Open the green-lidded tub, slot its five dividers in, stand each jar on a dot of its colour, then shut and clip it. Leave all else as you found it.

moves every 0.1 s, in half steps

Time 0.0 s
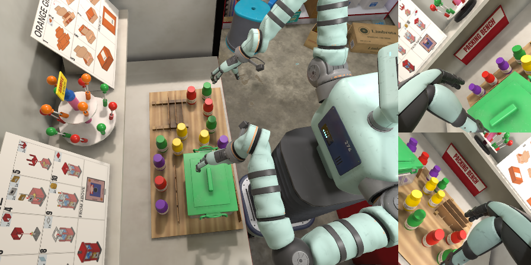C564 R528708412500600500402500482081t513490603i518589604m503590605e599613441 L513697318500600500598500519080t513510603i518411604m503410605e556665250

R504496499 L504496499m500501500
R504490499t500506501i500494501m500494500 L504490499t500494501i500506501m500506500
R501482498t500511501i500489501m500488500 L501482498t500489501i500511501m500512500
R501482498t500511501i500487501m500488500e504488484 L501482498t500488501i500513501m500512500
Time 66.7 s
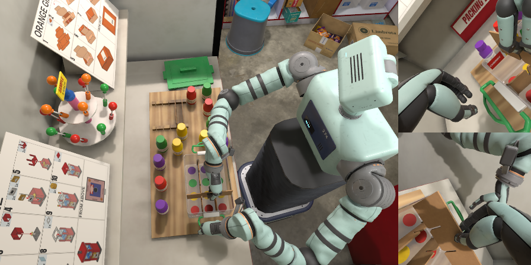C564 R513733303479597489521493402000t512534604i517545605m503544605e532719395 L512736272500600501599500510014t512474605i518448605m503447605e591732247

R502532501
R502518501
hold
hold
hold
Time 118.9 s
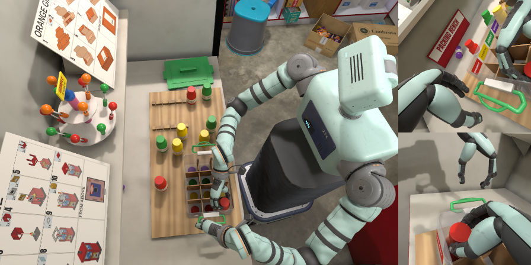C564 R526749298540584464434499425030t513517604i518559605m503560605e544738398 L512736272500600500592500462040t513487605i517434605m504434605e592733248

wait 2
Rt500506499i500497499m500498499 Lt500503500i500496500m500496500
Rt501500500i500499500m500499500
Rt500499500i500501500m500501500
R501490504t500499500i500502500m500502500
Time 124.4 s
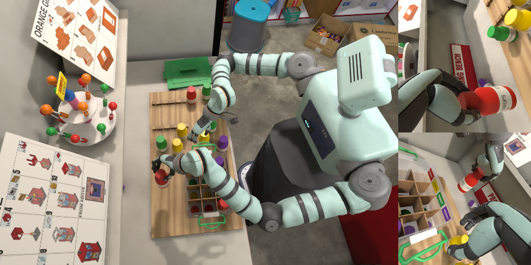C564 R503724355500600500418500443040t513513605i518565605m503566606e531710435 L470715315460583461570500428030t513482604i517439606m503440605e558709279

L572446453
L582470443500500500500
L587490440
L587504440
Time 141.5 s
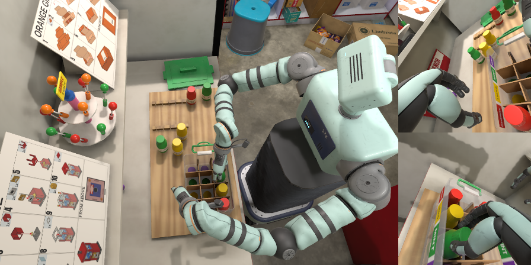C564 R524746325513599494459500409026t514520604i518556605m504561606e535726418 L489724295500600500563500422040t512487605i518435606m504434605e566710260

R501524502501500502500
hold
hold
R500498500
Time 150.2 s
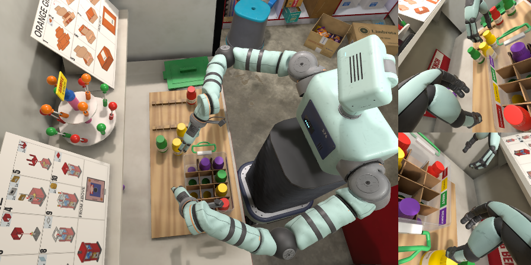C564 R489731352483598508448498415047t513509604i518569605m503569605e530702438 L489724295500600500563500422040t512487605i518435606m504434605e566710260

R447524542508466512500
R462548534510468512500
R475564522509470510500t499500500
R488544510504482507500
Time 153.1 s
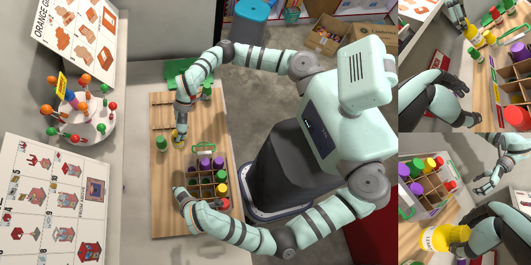C564 R483715352470596498508501400030t513517604i518559605m504560606e527694435 L489724295500600500563500422040t512487605i518435606m504434605e566710260

R534484409500466500500
R535494405500466500500
R535496405498468501500
R537496404498468501500
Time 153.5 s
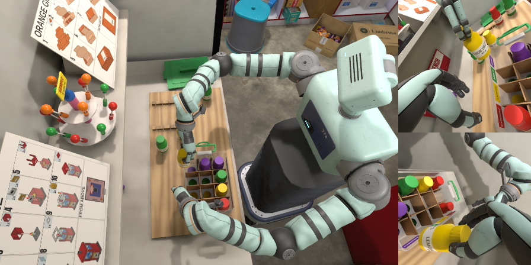C564 R490713331472596491534501406030t513517604i518559605m504560606e523694417 L489724295500600500563500422040t512487605i518435606m504434605e566710260

R536500407500468500500
R533508412501468502500
R531514420499468502500
R520510455498480501500
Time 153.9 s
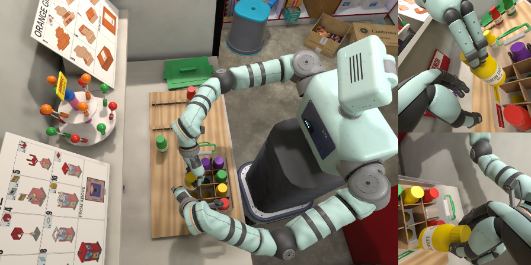C564 R497716310475596484557501418030t513517604i518559605m504560606e524693397 L489724295500600500563500422040t512487605i518435606m504434605e566710260

R509502489
hold
hold
hold
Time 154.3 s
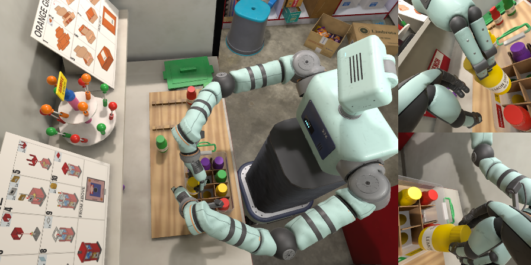C564 R498716309476596483559500419030t513517605i518559605m504560606e525694395 L489724295500600500563500422040t512487605i518435606m504434605e566710260

hold
R501496502
hold
hold
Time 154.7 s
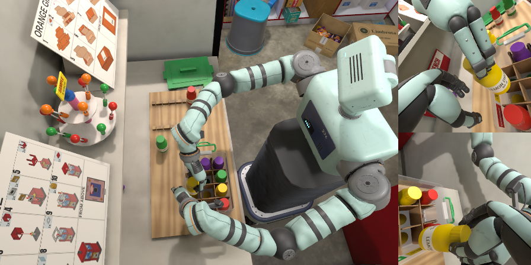C564 R497716309476596483559500419030t513517604i518559605m504560606e525694395 L489724295500600500563500422040t512487605i518435606m504434605e566710260

hold
R505534505
R506574507498500501500
R505580505
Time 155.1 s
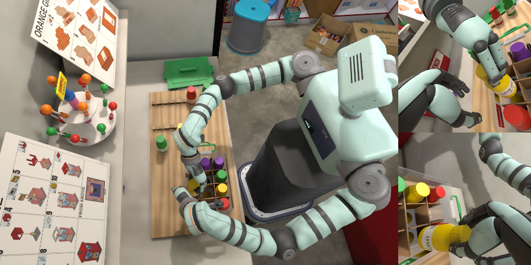C564 R498725309476595483559500419030t513517604i518559605m504560606e525700397 L489724295500600500563500422040t512487605i518435606m504434605e566710260

R503574503
R502582501
R504588501
R502564501
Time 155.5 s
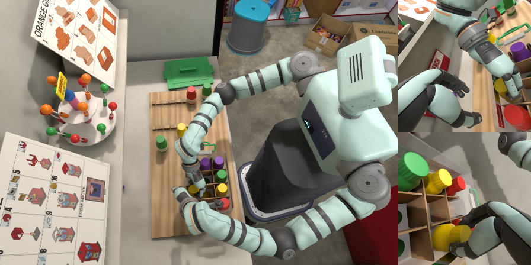C564 R498746309476595482559500419030t513517605i518559605m504560606e528711397 L489724295500600500563500422040t512487605i518435606m504434605e566710260

R502534501t501511498m500495498
R503514503
hold
R502496501
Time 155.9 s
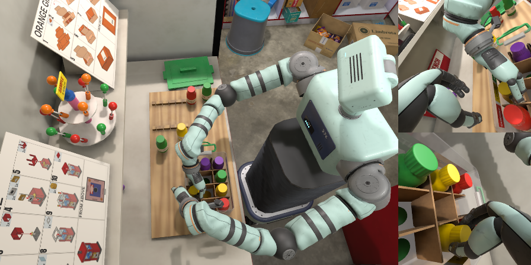C564 R498749309476595482559500419030t513517605i518559605m504560605e529714397 L489724295500600500563500422040t512487605i518435606m504434605e566710260

hold
Rt501508499i499495499m500497499 L503496497
Rt500503500i500498500m500499500 L506496471
Rt500499500i500501500m500501500 L510496441
Rt500499500i500501500m500501500 L511496428
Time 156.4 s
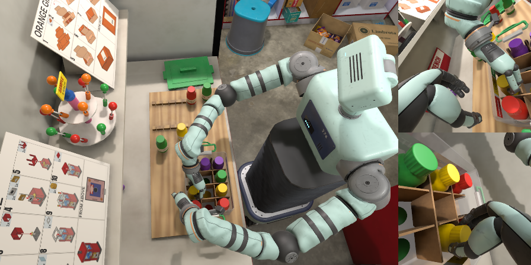C564 R498749309476595482559500419032t513516605i518560606m503561606e529713397 L490723288500600500563500422040t512487605i518435606m504434605e568710257

R502490501500502500500t500498500i500502500m500502500 L511496428
R502454506499512496500t500498500i500503500m500502500 L511496428
R501420516500522492500t500495500i500506500m500506500 L511496435
R500432544499528490500t500494500i500507500m500506500 L508496462
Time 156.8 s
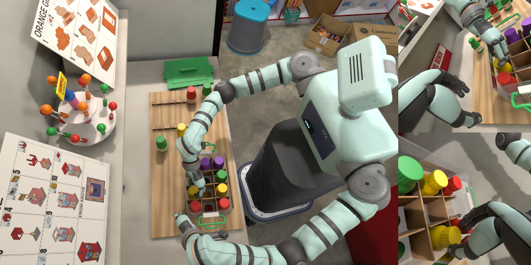C564 R498740311477596484551498414038t513514605i518564606m503564606e527709400 L492724272500600501562501422040t512487605i518435606m504434605e571708251

R498460573499532490500t500496500
R496480595499532488500
R496494603497532488500
R496498603499532488500
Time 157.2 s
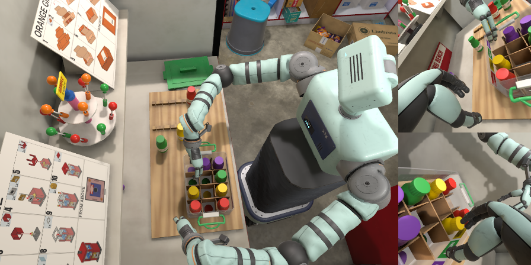C564 R497735327481597488531494405046t513510605i518569606m503569606e527709420 L492723270500600500563500422040t512487605i518435606m504434605e571708251

R496498603499530488500
R496498601499530488500
R496498603501532487500
R496498603501532487500
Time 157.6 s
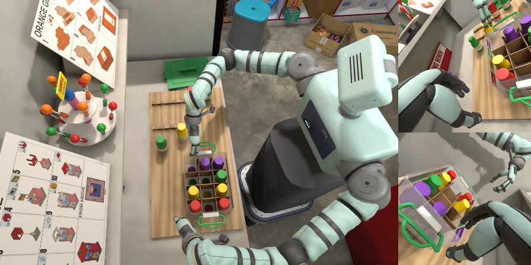C564 R496735352487599491503491400047t513510605i518569606m503569606e533708442 L492723271500600500563500422040t512487605i518435606m504434605e571708251

R497498601499532490500
R496498601499532490500
R496498601499530488500
R496498601499530488500
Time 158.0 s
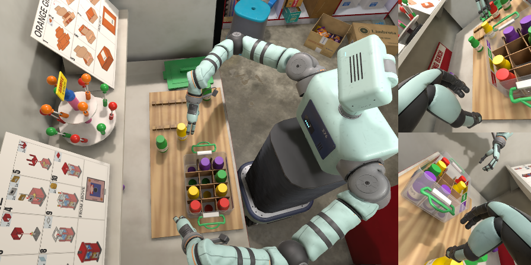C564 R495735375494599492478491403047t513510605i518569606m503569606e544704460 L492723271500600500563500422040t512487605i518435606m504434605e571708251

R496498601501532489500
R497498601501532489500
R497498601499530490500
R496498601499530490500
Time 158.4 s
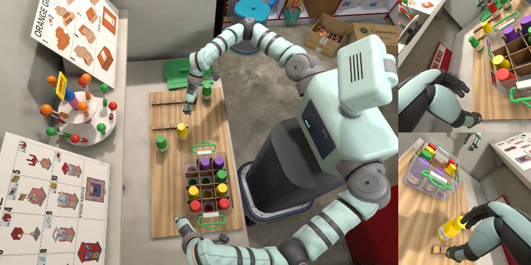C564 R494735395499600492457492410047t513510605i518569606m503569606e556696473 L492723271500600500563500422040t512487605i518435606m504434605e571708251

R495496599501532489500
R497496599501532487500
R498502596499532488500
R498524582499532490500
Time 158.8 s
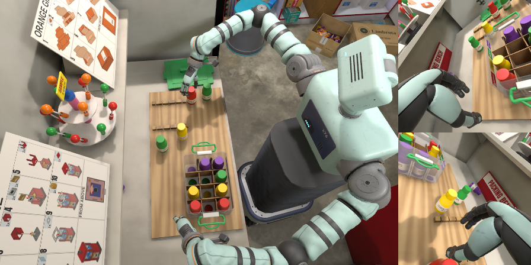C564 R493736420507599490433497425047t513510605i518569606m503569606e567685479 L492723271500600500563500422040t512487605i518435606m504434605e571708251

R498544559502530491500
R500532529500518494500
R503508510
hold
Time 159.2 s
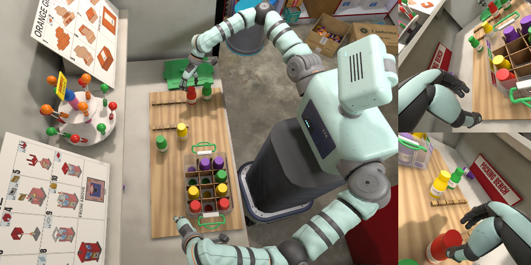C564 R492743429510599488423500436047t513510605i518569606m503569606e569685480 L492723271500600500563500422040t512487605i518435606m504434605e571708251

hold
hold
hold
R503496497
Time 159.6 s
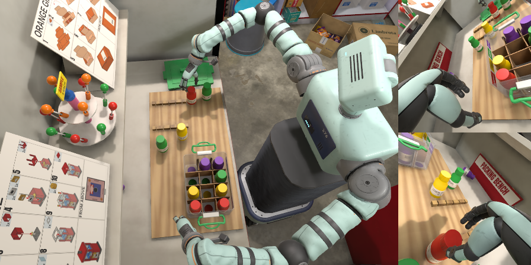C564 R492742428510599488423500436047t513510605i518569606m503569606e569685481 L492723271500600500563500422040t512487605i518435606m504434605e571708251

R503496495
hold
hold
hold
R507520502t500506500i499495500m500494500
